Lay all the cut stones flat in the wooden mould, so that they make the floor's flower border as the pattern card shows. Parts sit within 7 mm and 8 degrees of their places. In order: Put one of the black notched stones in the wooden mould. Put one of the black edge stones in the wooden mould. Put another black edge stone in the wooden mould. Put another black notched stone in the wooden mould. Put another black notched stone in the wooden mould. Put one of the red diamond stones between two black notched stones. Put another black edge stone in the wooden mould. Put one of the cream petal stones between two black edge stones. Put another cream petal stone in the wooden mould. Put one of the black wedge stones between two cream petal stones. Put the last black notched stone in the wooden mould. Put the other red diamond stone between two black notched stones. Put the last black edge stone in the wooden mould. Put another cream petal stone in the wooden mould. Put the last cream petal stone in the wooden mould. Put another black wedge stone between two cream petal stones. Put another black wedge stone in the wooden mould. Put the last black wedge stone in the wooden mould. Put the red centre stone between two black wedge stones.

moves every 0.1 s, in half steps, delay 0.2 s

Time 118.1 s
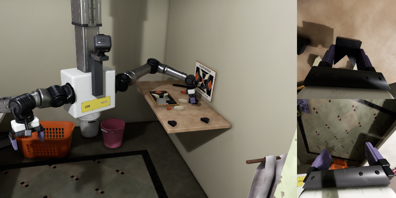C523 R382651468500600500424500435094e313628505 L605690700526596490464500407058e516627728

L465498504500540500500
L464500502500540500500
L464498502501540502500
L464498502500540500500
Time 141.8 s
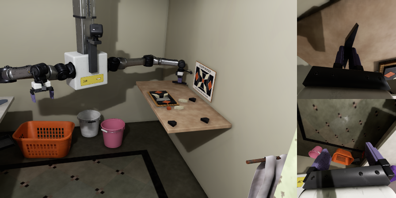C523 R352651584500600500424500435094e283628621 L591689814501600501475501403017e509639824

L456500397498484501500
L457500399499484503500
L456500397499484503500
L456500397498484501500
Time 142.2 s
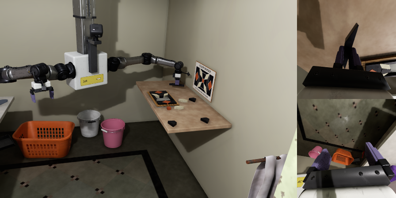C523 R352651584500600500424500435094e283628621 L582688793501600500486500401017e507637826

L456500397498486501500
L456502397500486500500
L458500396500484500500
L458500398498484501500
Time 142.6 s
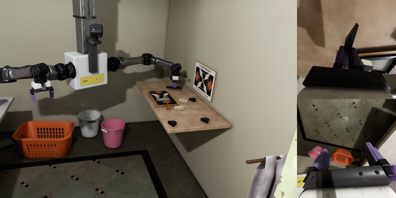C523 R352651584500600500424500435094e283628621 L573688773500600500497500400017e510639823

L457500399498484501500
L457500399500486500500
L457500399500486500500e532516447
L457502399500484500500e528520444
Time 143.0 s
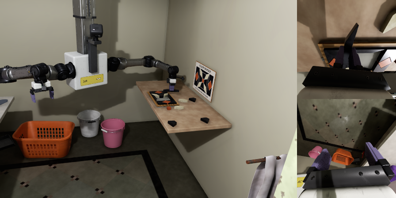C523 R352651584500600500424500435094e283628621 L564689752501600500509500400017e515644815

L457500401498484501500e529520440
L460508406499486503500
L464508417500488500500
L475512441500492500500
